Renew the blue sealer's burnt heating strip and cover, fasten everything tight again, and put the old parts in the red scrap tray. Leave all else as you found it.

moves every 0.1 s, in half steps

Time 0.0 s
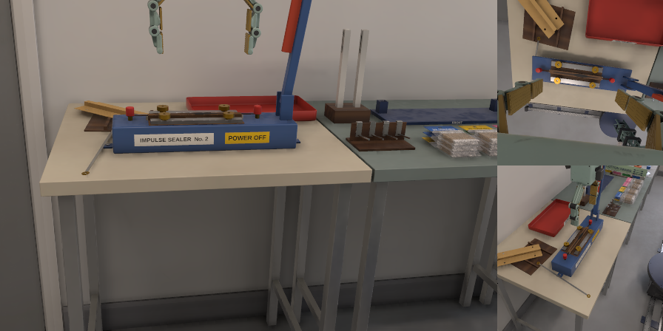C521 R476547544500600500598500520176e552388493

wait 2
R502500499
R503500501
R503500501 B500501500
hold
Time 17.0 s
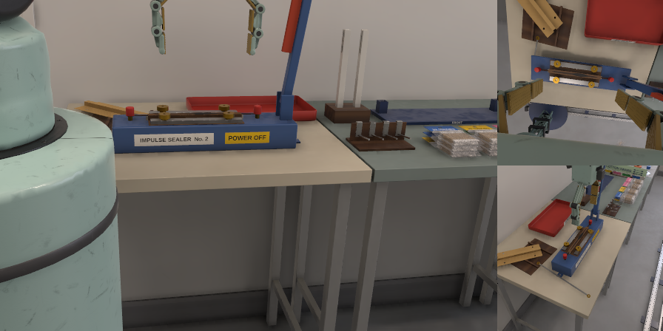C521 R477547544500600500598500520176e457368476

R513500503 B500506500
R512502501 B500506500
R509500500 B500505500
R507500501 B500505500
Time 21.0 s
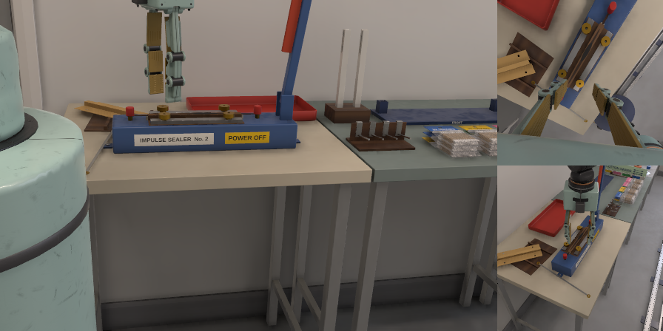C521 R455564535500600500556500417069e444374483

hold
hold
R500516500500500500472
R498532501
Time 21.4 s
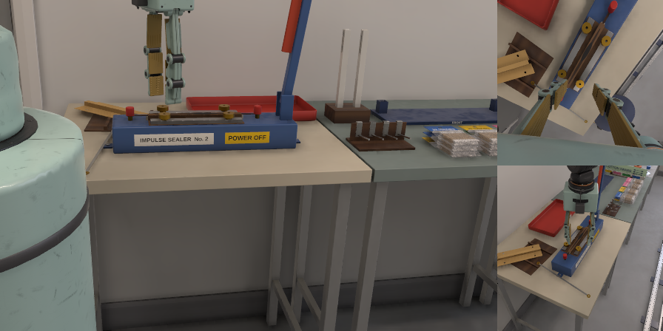C521 R455565535500600500556500417069e444375484

R498540501
R500538500
R500532500
R500524500501500502471
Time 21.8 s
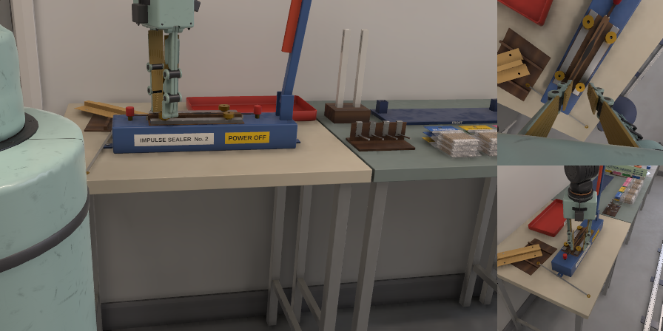C521 R455573536500600500556500417041e445380490

R499512498
hold
hold
R500502500500468500500
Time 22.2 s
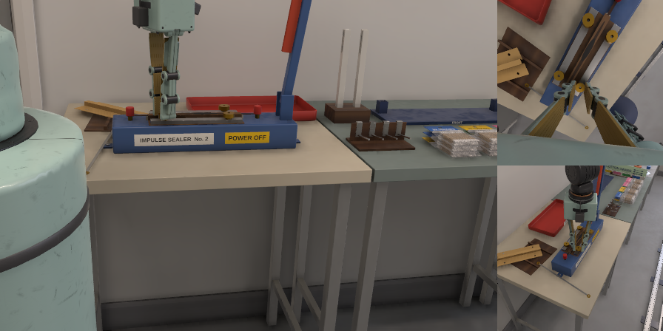C521 R455574535499600500558500419023e446381491

R500502500502434499500
R500502500502420499500
R500502500500420500500
R500502500500420500500
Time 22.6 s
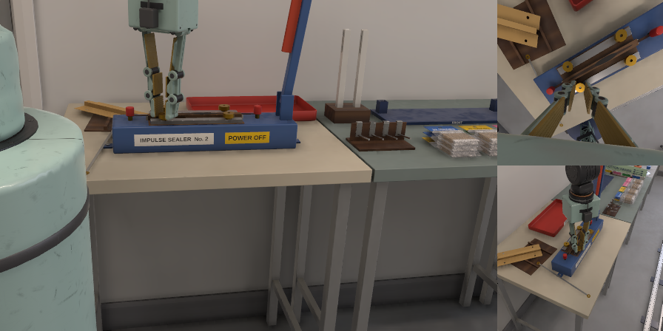C521 R455574535499600500593501464023e446381490

R500502500500420500500
R500502500500422500500
R500502500500426500510
R498502501500452500504
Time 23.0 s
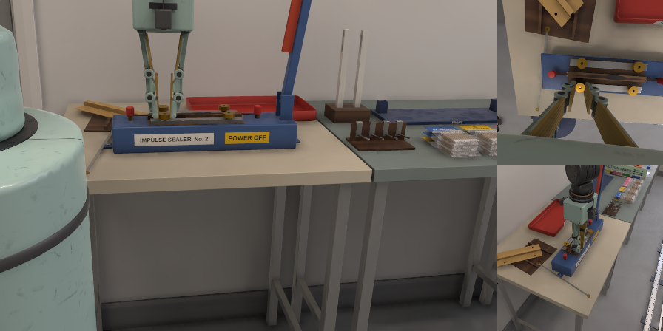C521 R455574535499600500598501518023e446381490

R500502500
R503502501
R508502498
R512500479
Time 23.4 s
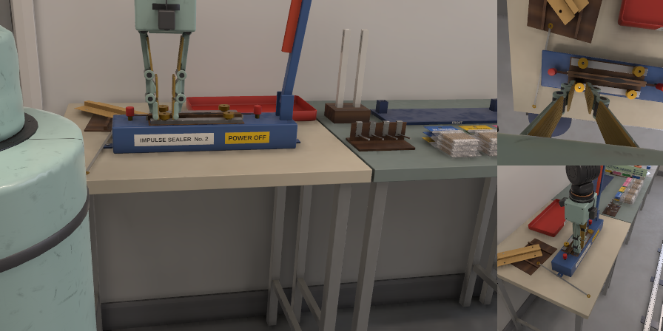C521 R456575535499600500598501520028e446381491

R510500462
R501500466
R487500491
R477500540
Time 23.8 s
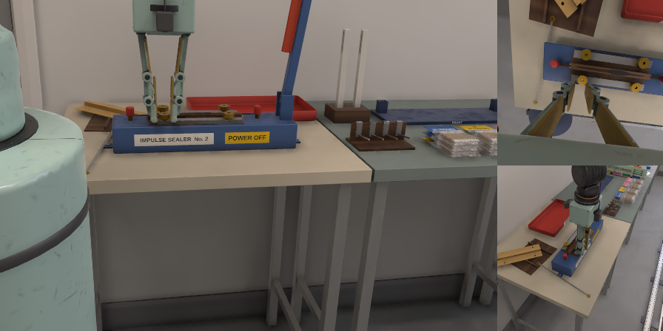C521 R456575530499600501598501520027e447380489

R482500576
R493500566
R509500522
R522498463
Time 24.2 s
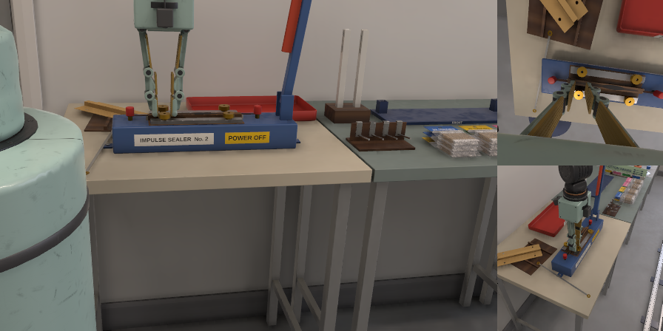C521 R455575540500600499598500520029e444383493

R519500426
R506500435
R490500476
R478500537
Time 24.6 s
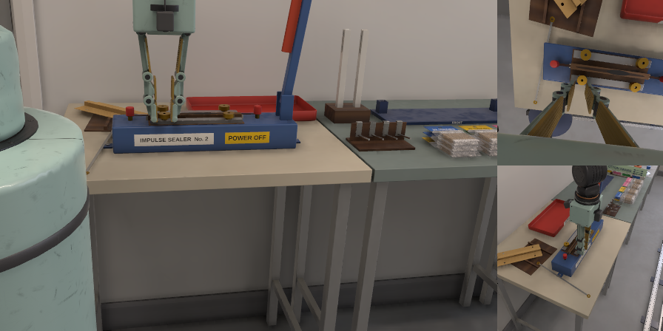C521 R456575530499600501598501520028e447380489

R481500574
R491500567
R509500522
R520500463
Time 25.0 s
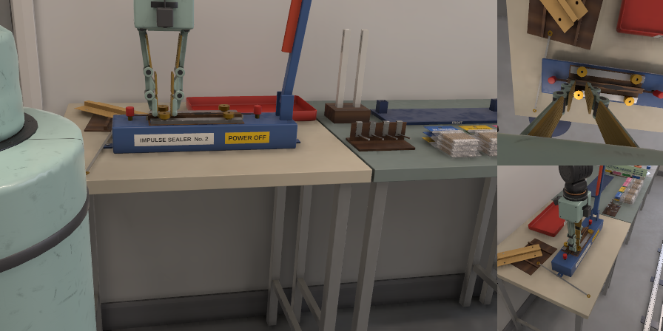C521 R455575540500600499598500520028e445383493

R519500426
R507498434
R489498478
R477500540
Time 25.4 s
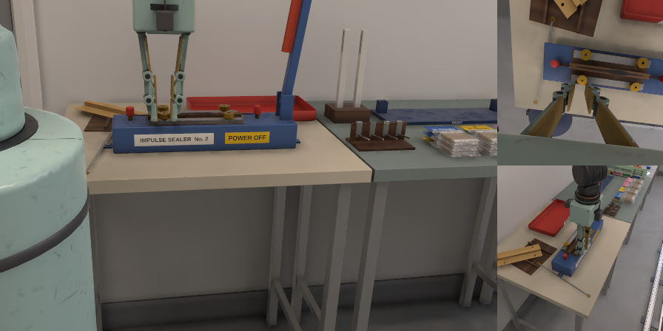C521 R455574531499600501598500520029e447379488

R480502577
R493502566
R509500522
R521500461
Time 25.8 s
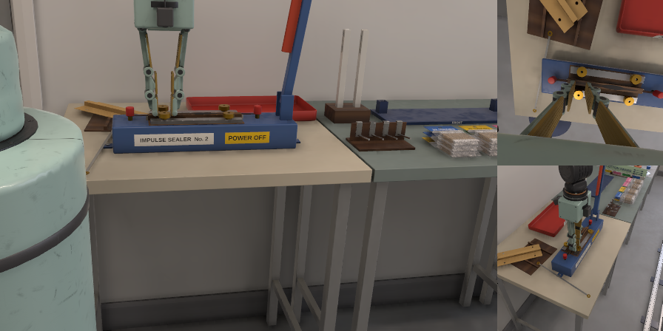C521 R455574540500600499598500520029e445383492

R519500426
R506500435
R489500478
R478500537
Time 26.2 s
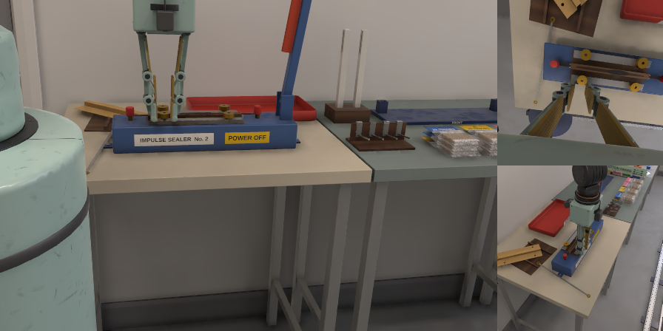C521 R456574530499600501598501520028e447379488

R482500576
R493500566
R509500522
R520498468
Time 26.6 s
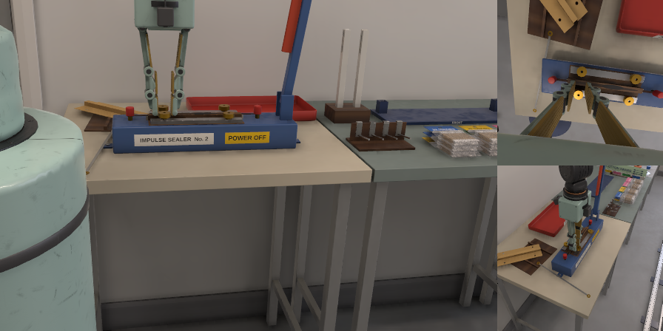C521 R455574540500600499598501520028e445383492

R517500436
R503500443
R490500476
R486500512
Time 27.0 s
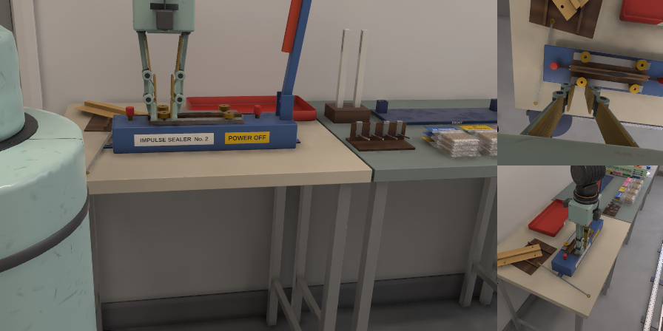C521 R455574532499600501598500520028e447380489

R491500527
R496500524
R501502511500498500484
hold
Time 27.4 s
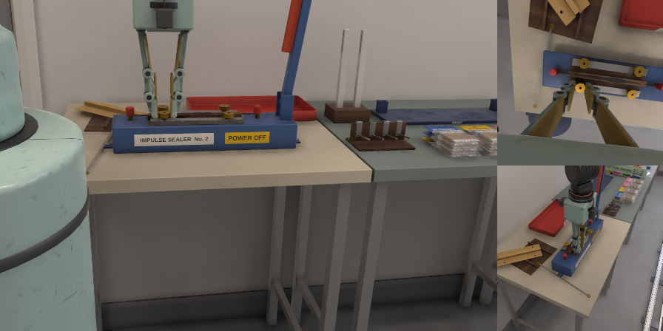C521 R455574535500600500598500521025e445381490

R501500502
R500500500
R500500500498494501500
R500500500500466500500
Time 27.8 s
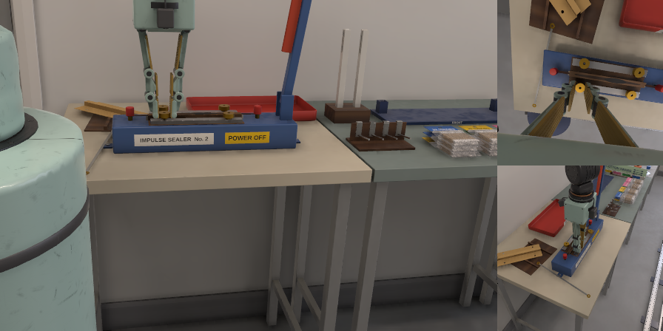C521 R455574535500600500597500525023e445381490

R500500500500434500500
R500500500500420500500
R500500500500418500500
R500500500500418500500
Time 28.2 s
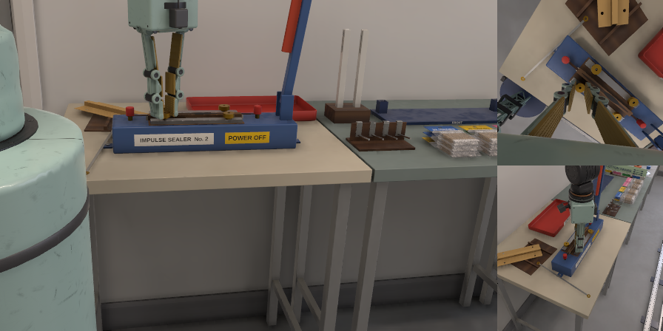C521 R455574535500600500572500569023e446381490

R500500500500416500500
R500500500500416500500
R500500500500416500500
R500498500500428500500
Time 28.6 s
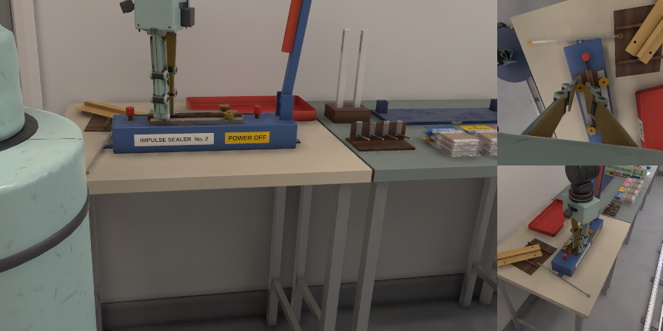C521 R455574535500600500511500599023e446381490

R500496500500460500500
R500494500500488500500
hold
R500498500
hold
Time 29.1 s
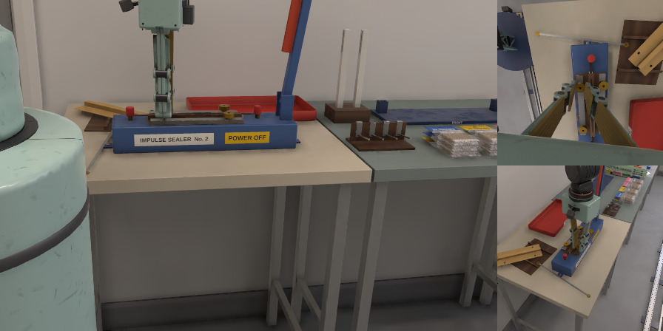C521 R455573535500600500500500600023e445380490

hold
R498488487500514500500
R496478473500532500500
R494482447498556501500
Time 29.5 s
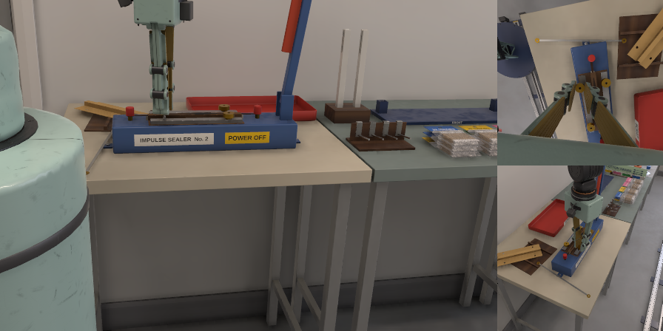C521 R455571533500600501511499599023e445378487

R494502429498574501500
R494524416498582501500
R493536414498584501500
R492546417496586502500
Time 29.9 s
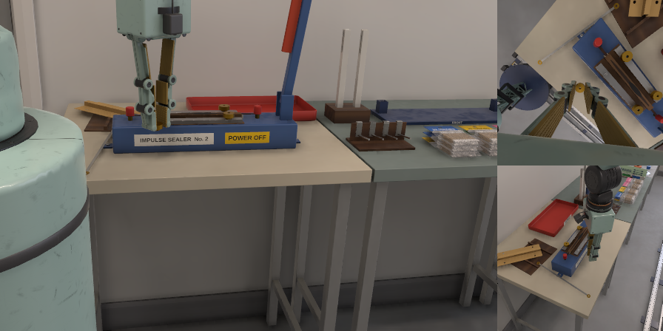C521 R454575516500600502564499577023e447376485

R491554419496586500500
R495562440496570500500
R497566468497554499500
R498554487498530501500
